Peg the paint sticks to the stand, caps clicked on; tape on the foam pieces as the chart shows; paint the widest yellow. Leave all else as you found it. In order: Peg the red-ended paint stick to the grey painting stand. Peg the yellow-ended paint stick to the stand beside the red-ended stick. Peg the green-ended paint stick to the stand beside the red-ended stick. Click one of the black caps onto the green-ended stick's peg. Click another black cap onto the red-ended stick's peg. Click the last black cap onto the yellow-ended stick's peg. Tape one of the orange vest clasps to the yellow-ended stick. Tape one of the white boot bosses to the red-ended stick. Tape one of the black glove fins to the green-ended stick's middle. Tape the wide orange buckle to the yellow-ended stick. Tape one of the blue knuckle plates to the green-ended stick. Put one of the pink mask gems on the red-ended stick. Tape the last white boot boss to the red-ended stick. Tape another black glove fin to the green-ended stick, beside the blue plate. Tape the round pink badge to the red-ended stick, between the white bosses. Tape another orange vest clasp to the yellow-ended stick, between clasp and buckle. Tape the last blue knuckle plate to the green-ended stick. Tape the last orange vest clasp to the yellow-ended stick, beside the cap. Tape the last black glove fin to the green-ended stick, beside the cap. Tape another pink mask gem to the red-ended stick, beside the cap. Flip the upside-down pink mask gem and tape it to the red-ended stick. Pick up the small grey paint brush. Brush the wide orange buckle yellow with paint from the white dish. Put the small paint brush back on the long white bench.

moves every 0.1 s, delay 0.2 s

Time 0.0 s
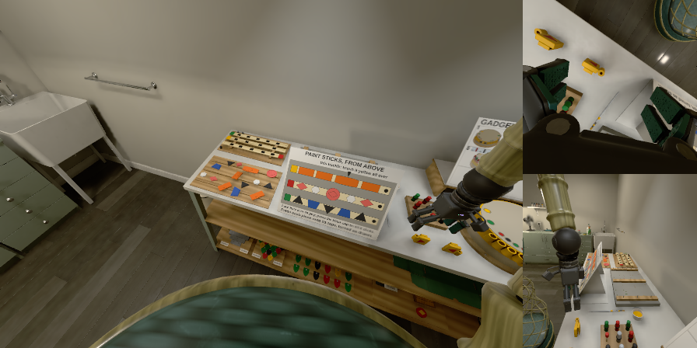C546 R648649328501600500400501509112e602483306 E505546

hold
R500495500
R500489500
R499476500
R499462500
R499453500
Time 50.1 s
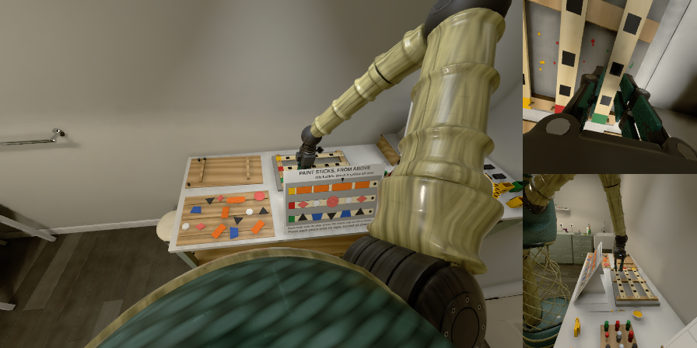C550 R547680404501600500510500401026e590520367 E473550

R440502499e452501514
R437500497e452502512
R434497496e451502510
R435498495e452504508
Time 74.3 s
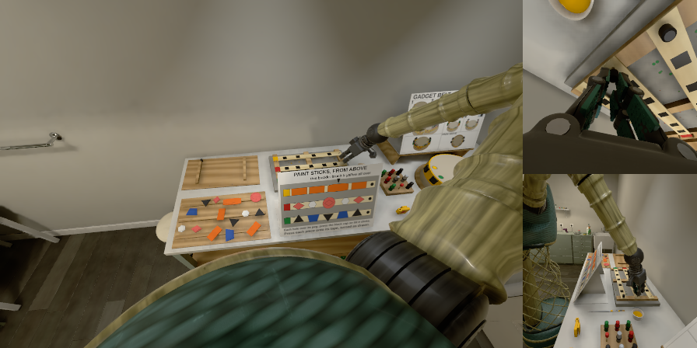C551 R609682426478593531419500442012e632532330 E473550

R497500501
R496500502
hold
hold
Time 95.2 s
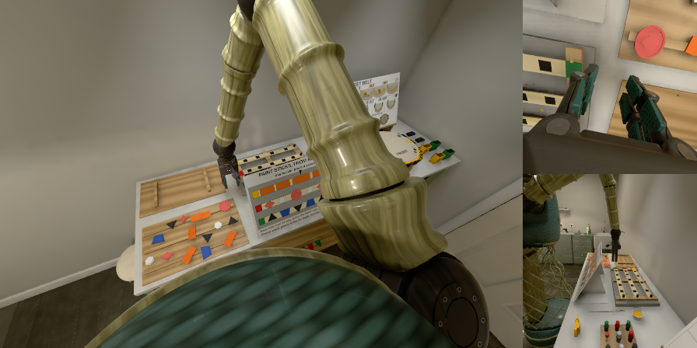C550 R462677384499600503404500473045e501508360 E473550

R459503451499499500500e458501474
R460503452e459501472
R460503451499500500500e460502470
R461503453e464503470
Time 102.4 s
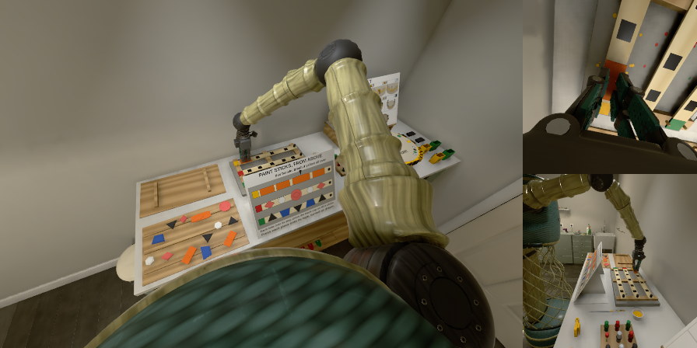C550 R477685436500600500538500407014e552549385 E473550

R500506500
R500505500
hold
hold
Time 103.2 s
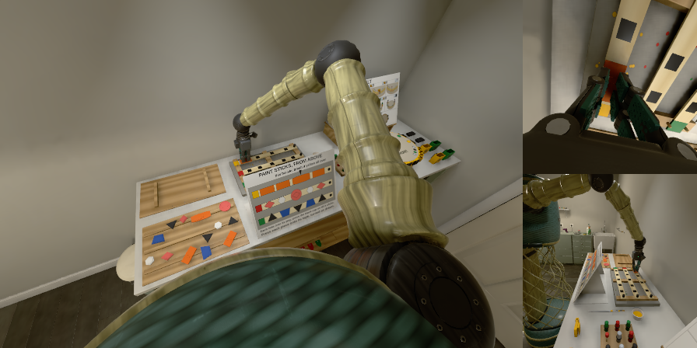C550 R477684436500600500538500407014e552548384 E473550

R486486456500498500500e497476494
R483496446500498499500e489480495
R481502442500497499500
R481502442499497500500
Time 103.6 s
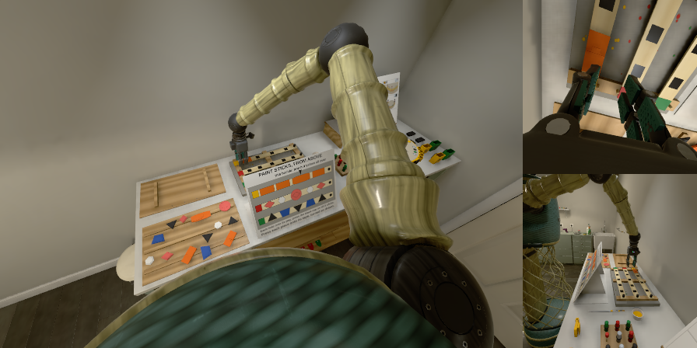C550 R473679422500600500540501408044e552540383 E473550

R482501441499497500500
R482500441500497500500e473483493
R482501440500497500500
R482502441499497500500
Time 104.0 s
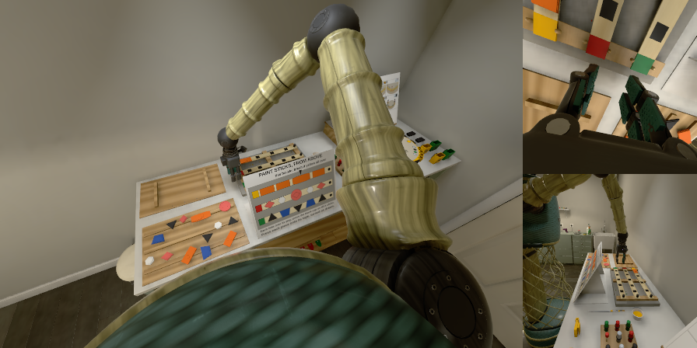C550 R464680394500600501544501410044e539530379 E473550

R482502441499497500500e463487490
R481501441499497500500e461488488
R481501440e458489486
R482501442499498500500e457491484
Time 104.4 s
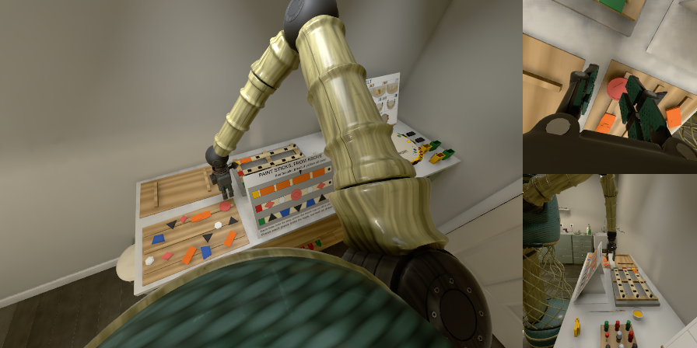C550 R458681371500600501548501412044e527525376 E473550

R483501445499497500500e459493484
R485501450500497500500e462495484
R489501462
R493501476499499500500
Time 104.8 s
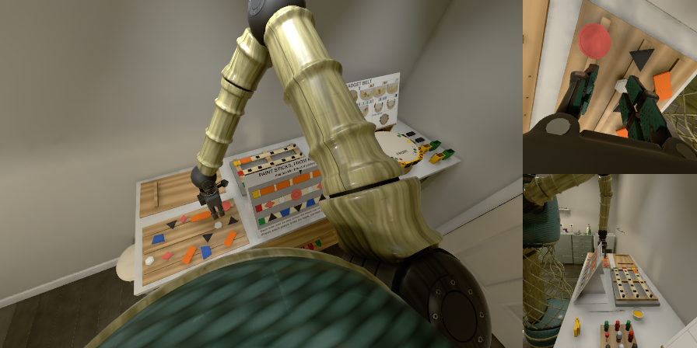C550 R450681345500600501551500414044e504519367 E473550

R496500489499499500500
R499500497
hold
hold
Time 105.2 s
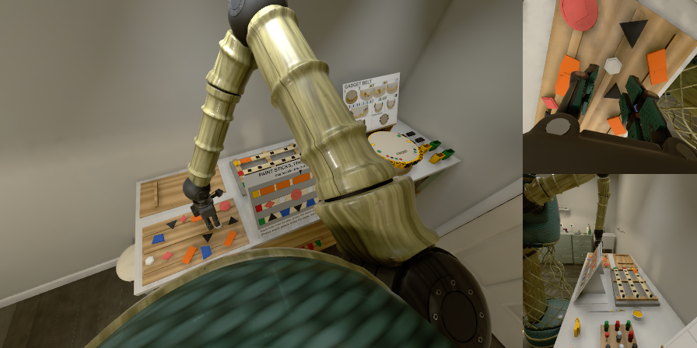C550 R447682338500600500552500415044e499519365 E473550

R500505500500501500500
R501511500500502500500
R502517500500502500500
R502521500500503500500e492517504
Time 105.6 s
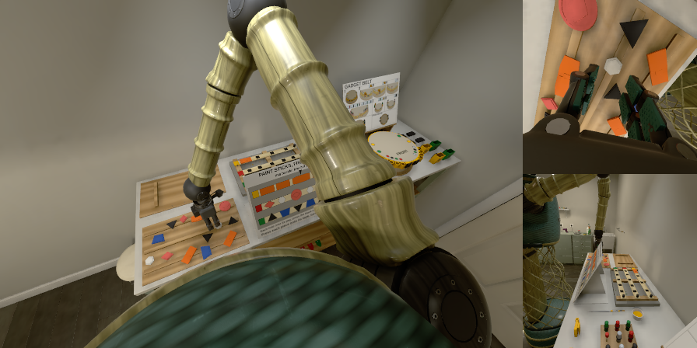C550 R448684339500600500551500414044e498521365 E473550

R501520499
R501516500
R500512500
R500509500500500501478
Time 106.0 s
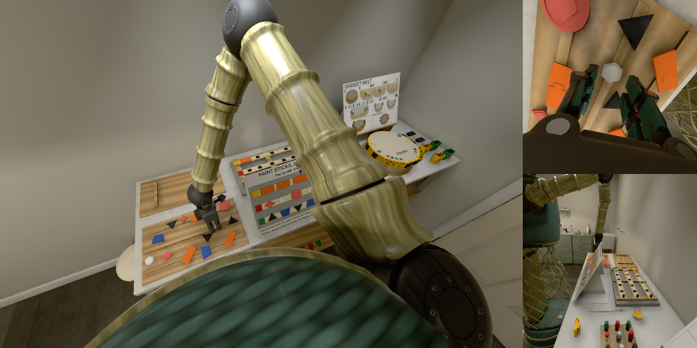C550 R448692338500600500549500413044e494527366 E473550

R500505500
hold
hold
R500499499
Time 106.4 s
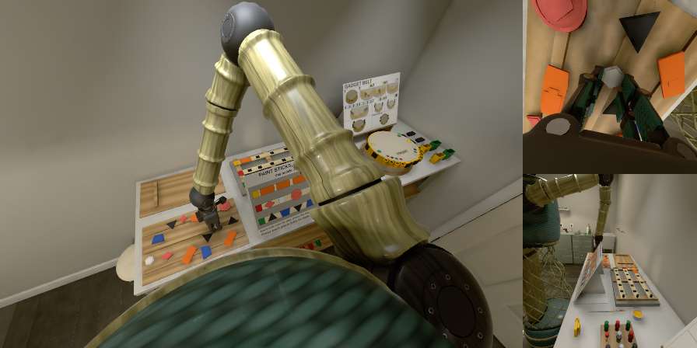C550 R448694339500600500549500413027e493529367 E473550

R500493499
R500484501
R502470506e518476498
R505462515500501500500e530470500
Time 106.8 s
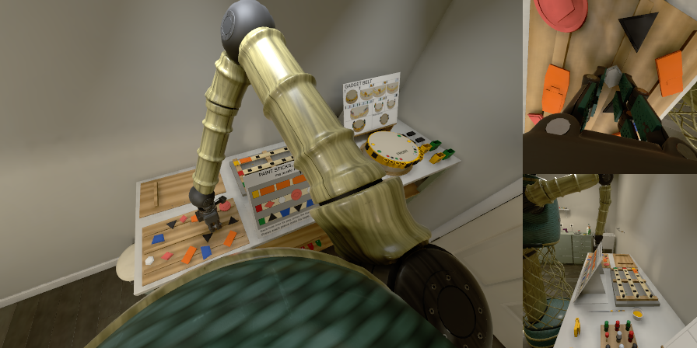C550 R449691339500600500549500413023e495526366 E473550

R511471533e541481508
R518486548500502499500e548496516
R523496557e550506519
R525500557500502500500e549509517
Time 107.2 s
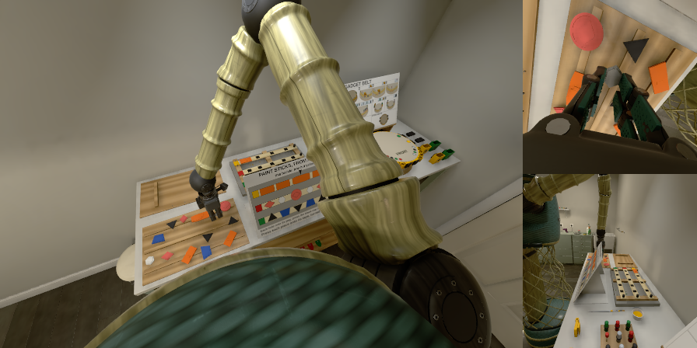C550 R453679352500600500547500412023e511518370 E473550

R526499556500503500500e548510515
R528499553e546509512
R530499552501502500500e545510510
R532500552501502500500e544511508
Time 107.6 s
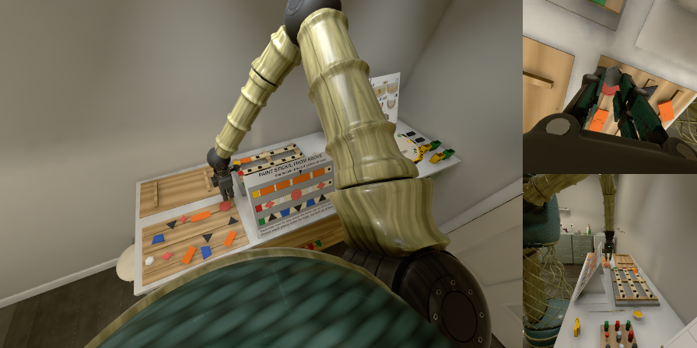C550 R462679373500600499544500410023e527522375 E473550

R533500551500502500500e542512506
R534500550500502500500e540513505
R534500550501503499500e538514504
R534500549501503499500
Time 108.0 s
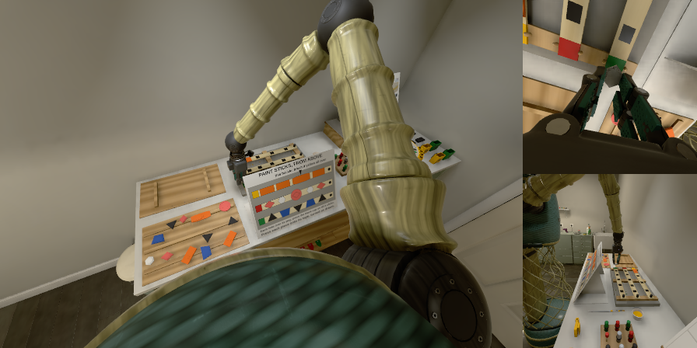C550 R476679395499600499542499409023e547527378 E473550

R532502547501502500500
R529503543501502500500
R520507529
R510510514e506512503
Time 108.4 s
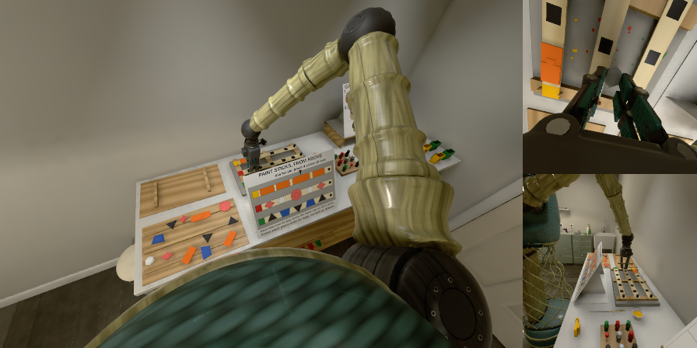C550 R490679416500600500539500408023e562533379 E473550

R502507504
hold
hold
R500500499
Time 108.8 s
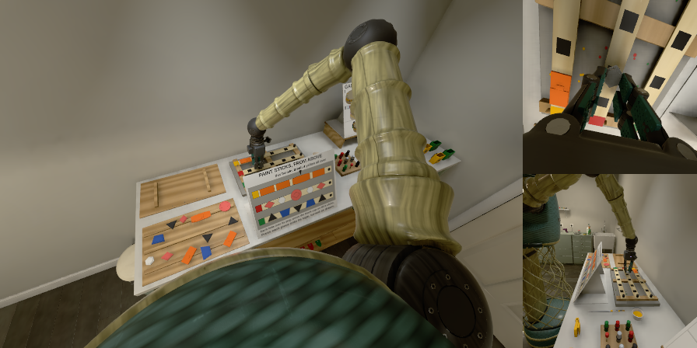C550 R495683422500600500538500408023e566538380 E473550

hold
R500505499
R499510499
R499511499
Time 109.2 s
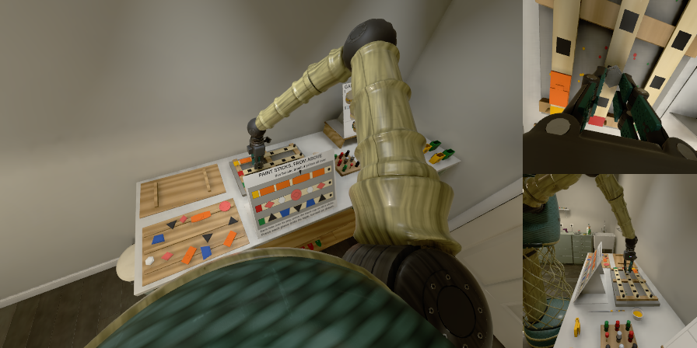C550 R495684422500600500538500408023e566538381 E473550

R499508500500500500515
R500504499
hold
hold
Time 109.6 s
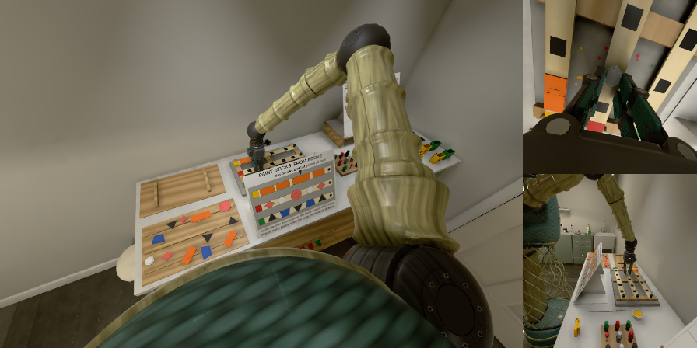C550 R494687421500600500538500408023e564541381 E473550

hold
hold
hold
hold
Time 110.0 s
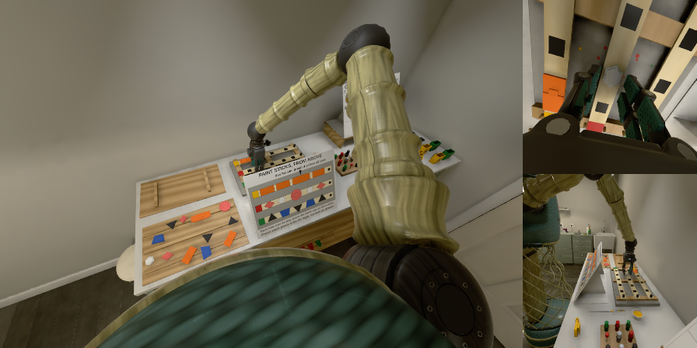C550 R495687421500600500538500408038e564541381 E473550

R500499500
R501495500
R502491501
R507493503
R510498504
R507500503
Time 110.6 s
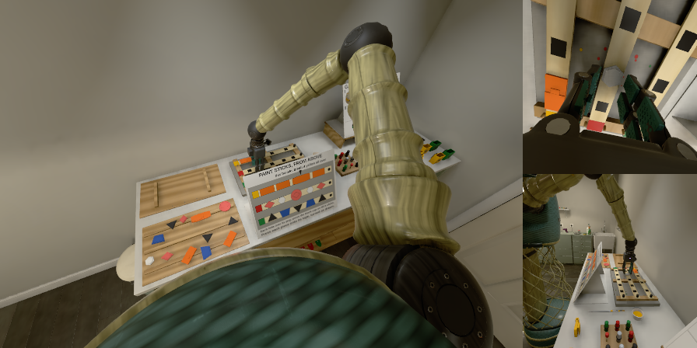C550 R495685422500600500538500408038e566539381 E473550

R502500501
hold
R500500499500500500476
hold
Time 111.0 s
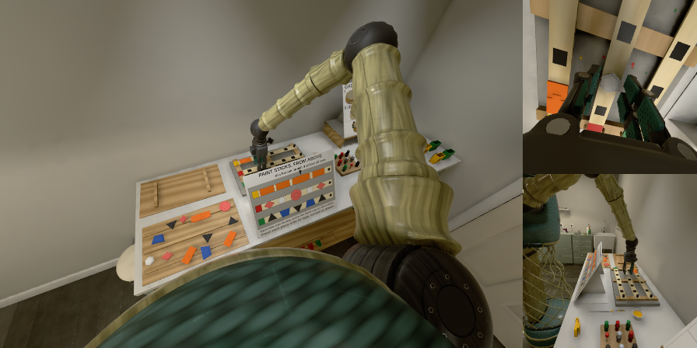C550 R498685423500600500538500408038e568539380 E473550

hold
hold
hold
R499501499
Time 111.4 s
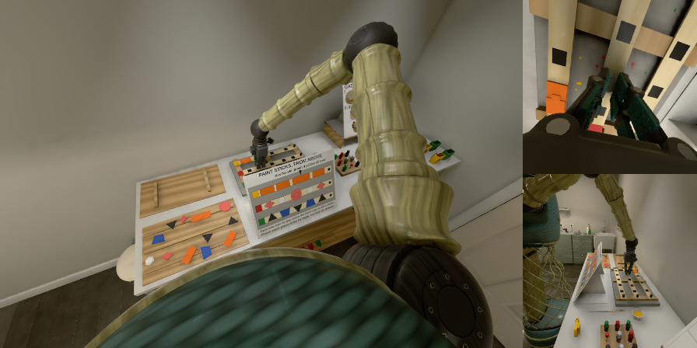C550 R498685423500600500538500408014e568539381 E473550

R499504499
R500506500
R500505500
R500503500
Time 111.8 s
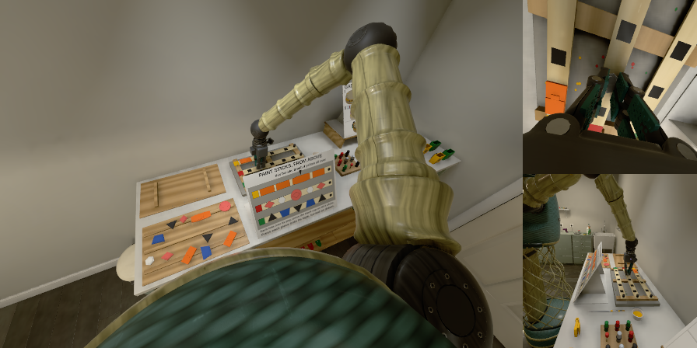C550 R498686423500600500538500408014e567540381 E473550

hold
hold
R500496500e504499499
R498487498e505493497
R487480490e498486496
